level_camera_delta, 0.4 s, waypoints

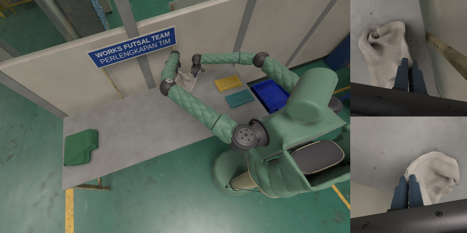R 94 1156 1045, -4 100 -1, -56 -3 -83, 4. L -89 1153 1115, -1 100 2, 18 -2 98, 4. Base. Camera 2160, -8 88 46, 100 9 0

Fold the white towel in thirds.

R526450512507484499496 L515452493503492501496 B500500500
